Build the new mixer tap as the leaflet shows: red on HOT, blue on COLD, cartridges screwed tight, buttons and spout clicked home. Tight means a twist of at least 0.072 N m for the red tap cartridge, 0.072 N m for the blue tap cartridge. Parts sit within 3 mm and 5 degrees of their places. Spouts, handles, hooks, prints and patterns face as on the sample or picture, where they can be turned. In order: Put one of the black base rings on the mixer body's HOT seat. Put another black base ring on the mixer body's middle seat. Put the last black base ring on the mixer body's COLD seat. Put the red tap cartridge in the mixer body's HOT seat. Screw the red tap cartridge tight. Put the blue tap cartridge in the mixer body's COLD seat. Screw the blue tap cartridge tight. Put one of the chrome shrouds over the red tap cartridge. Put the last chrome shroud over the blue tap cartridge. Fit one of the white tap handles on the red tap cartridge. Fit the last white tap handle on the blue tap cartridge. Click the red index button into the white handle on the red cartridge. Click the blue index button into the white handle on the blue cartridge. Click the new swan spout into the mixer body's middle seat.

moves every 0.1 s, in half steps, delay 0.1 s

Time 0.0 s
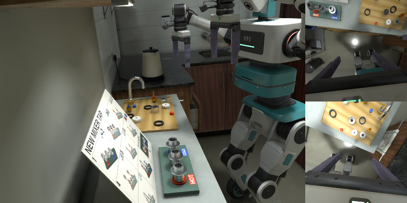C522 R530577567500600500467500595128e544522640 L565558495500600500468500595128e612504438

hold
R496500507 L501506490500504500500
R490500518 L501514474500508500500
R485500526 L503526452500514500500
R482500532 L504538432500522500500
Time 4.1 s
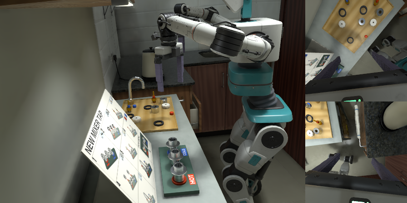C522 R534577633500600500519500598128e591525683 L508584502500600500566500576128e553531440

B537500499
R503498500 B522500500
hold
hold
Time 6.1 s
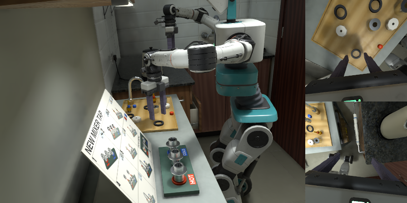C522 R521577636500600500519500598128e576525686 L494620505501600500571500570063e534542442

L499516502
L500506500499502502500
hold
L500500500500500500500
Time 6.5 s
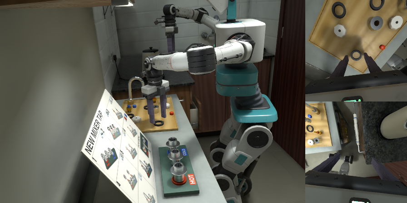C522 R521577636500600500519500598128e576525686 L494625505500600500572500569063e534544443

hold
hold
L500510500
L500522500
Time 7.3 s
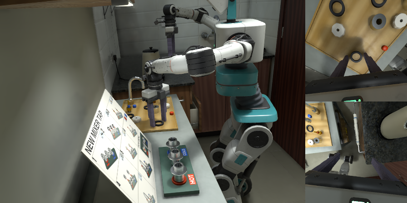C522 R521577636500600500519500598128e576525686 L494629505500600500572500569063e533545443

L500500500500500500480
hold
hold
hold
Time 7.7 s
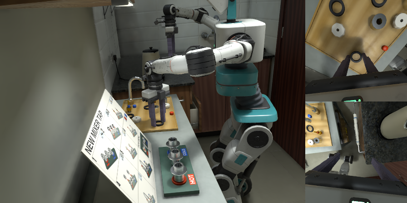C522 R521577636500600500519500598128e576525686 L494630505500600500572500569050e533546443

L500498500
L500482500
L501464496500500500495
L504448474
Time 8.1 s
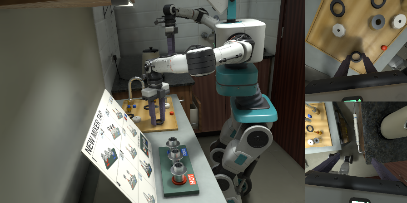C522 R521577636500600500519500598128e576525686 L494627505500600500572500569047e533545443

L505438451e543486466
L508446427e558494458
L511460411e572502454
L512472401
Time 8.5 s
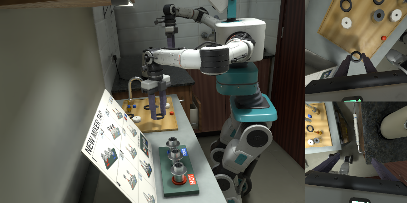C522 R521577636500600500519500598128e576525686 L496615492500600500572500569047e542543436

L512478399
L512482396
L512486396
L513486397
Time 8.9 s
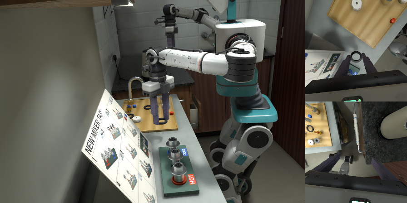C522 R521577636500600500519500598128e576526686 L499610470500600501572500569047e559548428

L513486397
L512486396
L511488397
L511488397
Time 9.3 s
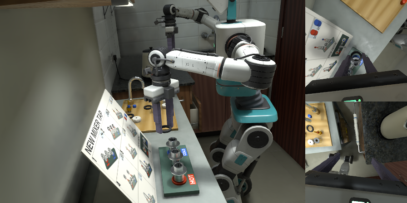C522 R521577636500600500519500598128e576526686 L501608450500600501572500569047e571552425

L513486397
L513488397
L512490399
L512496401
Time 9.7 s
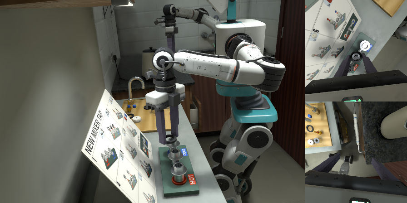C522 R521577636500600500519500598128e576526686 L504604424500600501572499569047e577554424

L511502409
L506510430
L503516454
L501516477
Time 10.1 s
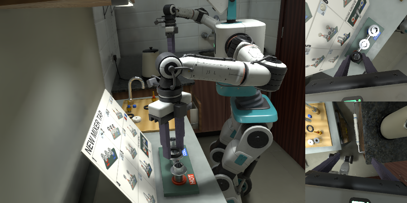C522 R521577636500600500519500598128e576526686 L506605408500600501572499569047e578554424

L499514492
hold
hold
hold
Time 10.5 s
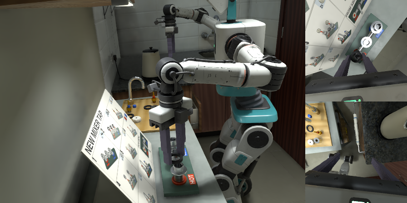C522 R521577636500600500519500598128e576526686 L507608405500600500572500569047e578554424

L507510498502500501500e507510501
L514522496e516516500
L511524496
L506520500
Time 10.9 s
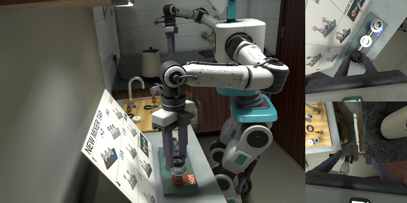C522 R521577636500600500519500598128e576525686 L508611404500600500572500569047e579556424

L502518501
L500518500
L500520500
L500520500
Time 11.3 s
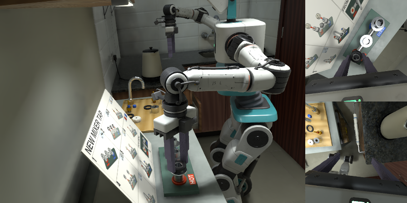C522 R521577636500600500519500598128e576525686 L509615404500600500572500569047e581556424

hold
hold
L500502500500500500514
hold
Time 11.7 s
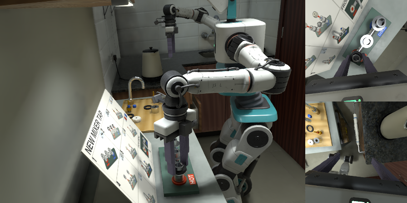C522 R521577636500600500519500598128e576525686 L509617404500600500572500569047e581556424

hold
hold
L500498500
L500482500
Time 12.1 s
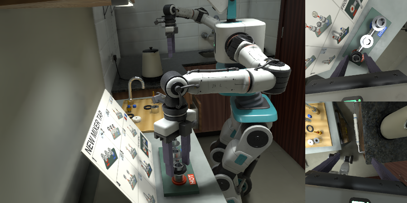C522 R521577636500600500519500598128e576525686 L509617404500600500572500569061e581556424

L499464507
L496452529
L493452553500498500503
L491466580500496500500
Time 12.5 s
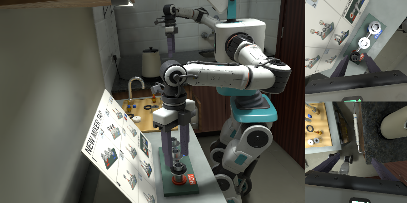C522 R521577636500600500519500598128e576525686 L508609408499600500572500570061e581556424

L488484599501496498500
L487500606501496498500e486500501
L488508607501496498500
L487512606
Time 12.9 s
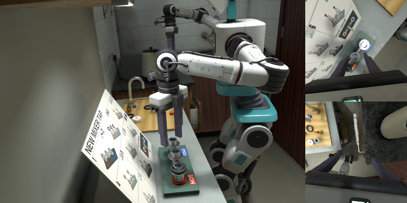C522 R521577636500600500519500598128e576525686 L506606427500600500570501572061e579556424

L485514604503496500500
L483516605
L478516603501496498500
L474516605
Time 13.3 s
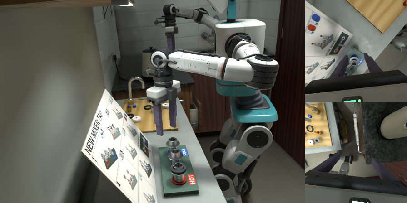C522 R521577636500600500519500598128e576525686 L502609453500600500568500574064e573553424

L468514603502496501500
L464514599502496501500
L461514596502496501500e420472533
L455514596502496501500e416468541
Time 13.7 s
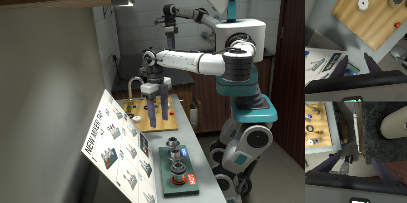C522 R521577636500600500519500598128e576525686 L495613475500600499565500576064e557547429

L451512592502496501500e417470549
L448514590
L442514587502496501500
L439514587
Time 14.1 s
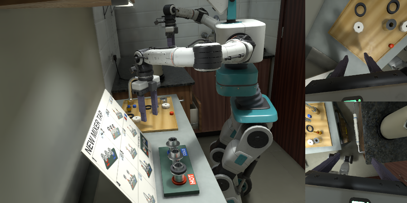C522 R521577636500600500519500598128e576526686 L484616495500600499563500577064e538541440

L436514585502496501500
L434514583
L436514582502498501500
L440516577502498501500
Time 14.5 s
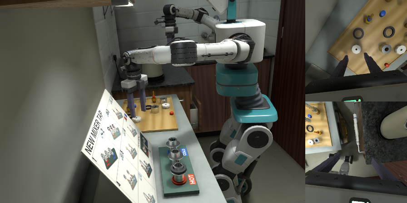C522 R521577636500600500519500598128e576525686 L470619514501600500561500579064e521540457

L444518573502498501500e458508581
L454516558500498503500e470508567
L468516539500496503500e480506549
L481514518e490506526
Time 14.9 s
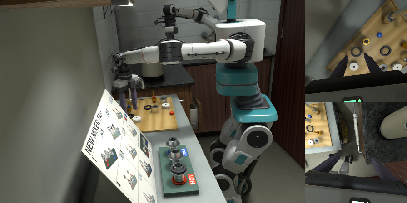C522 R521577636500600500519500598128e576525686 L459623529500600500560500580064e511542475

L492510506e496508507
Le500504497
hold
hold
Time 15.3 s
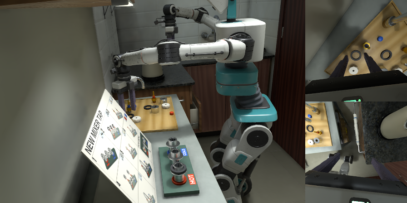C522 R521577636500600500519500598128e576525686 L457625531500600500559500581064e510544478

hold
hold
hold
L498512499
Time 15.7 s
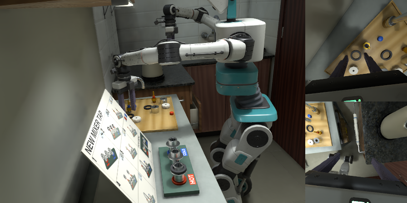C522 R521577636500600500519500598128e576525686 L457625531500600500559500581064e510544478

L500524497498500499500
L501526498
L500518500
L500510500
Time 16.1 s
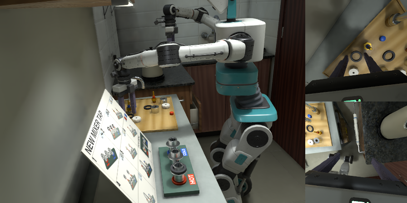C522 R521577636500600500519500598128e576525686 L458629530500600500559500581064e510546479

hold
hold
L500500500500500500479
hold
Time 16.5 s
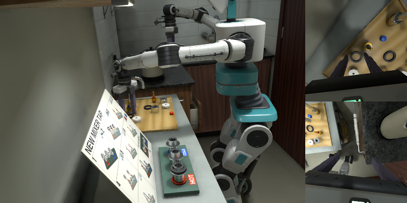C522 R521577636500600500519500598128e576525686 L458630530500600500559500581064e510546479

hold
hold
hold
hold
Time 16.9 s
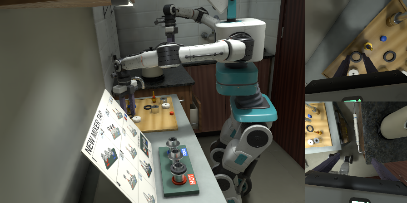C522 R521577636500600500519500598128e576525686 L458630530500600500559500581047e510546479

L500496500
L500482500
L502464494500500500495
L516448476
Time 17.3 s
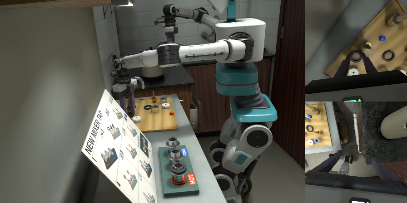C522 R521577636500600500519500598128e576525686 L458627530500600500559500581047e510546479

L528440456500502500500
L541448435e538470424
L552462420501502498500e547474416
L557474414500502497500
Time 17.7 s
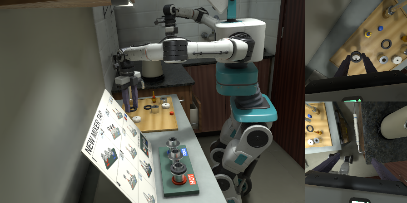C522 R521577636500600500519500598128e576525686 L465616519499600500560500580047e515540467

L558484413
L558490410498502499500
L555492407498504499500
L552490407
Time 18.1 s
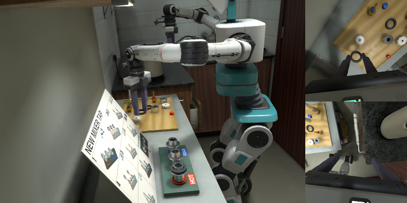C522 R521577636500600500519500598128e576525686 L476612502499600500561500579047e529539448

L551490406500502497500
L546490405
L543492402498502499500
L541492402
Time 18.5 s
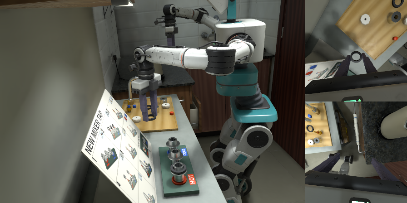C522 R521577636500600500519500598128e576525686 L488610478500600501562500578047e546543434

L538490400498502499500
L535490400498504499500
L532492400
L529492398
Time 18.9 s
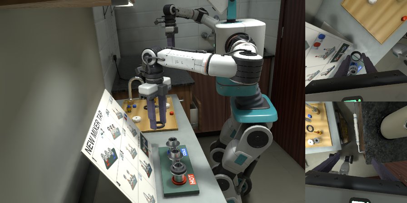C522 R521577636500600500519500598128e576525686 L496608456500600500564500577047e563549427

L529492398
L528494402500502500500e544524496
L526498411
L518500428497502500500
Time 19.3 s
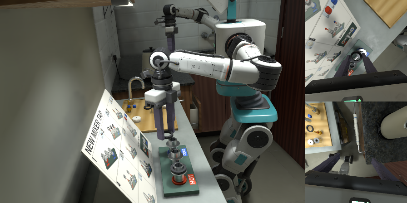C522 R521577636500600500519500598128e576525686 L502606437500600501565499576047e574554424

L514504448
L508508473
L502510491
L500506497
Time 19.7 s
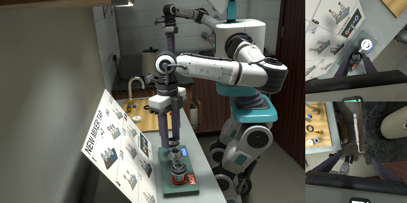C522 R521577636500600500519500598128e576525686 L505607425500600500565500576047e579556424

hold
L500500500
hold
hold
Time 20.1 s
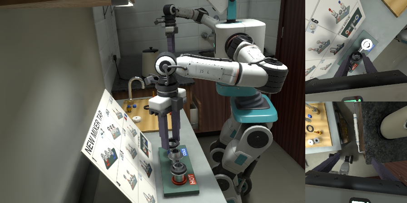C522 R521577636500600500519500598128e576525686 L505608425500600500565500576047e579556424

L509510492
L518520486
L515522489
L507520495500502500500
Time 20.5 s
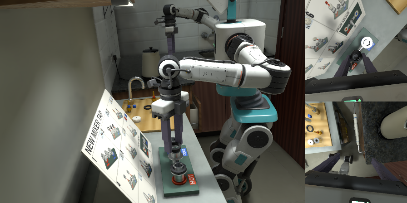C522 R521577636500600500519500598128e576525686 L508611423500600500565500576047e581556424

L501520498
L500520500
L500520500
L500518500
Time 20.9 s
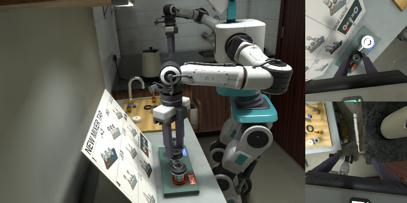C522 R521577636500600500519500598128e576525686 L508615422500600500566500575047e582557424

L500512500
hold
hold
L500502500502500501514
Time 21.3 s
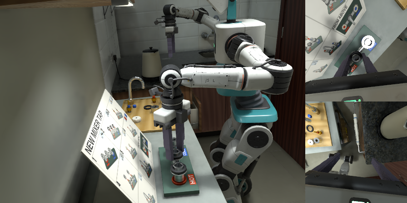C522 R521577636500600500519500598128e576525686 L508617422500600500566500575047e583557424

hold
L500502500500500500500
hold
hold
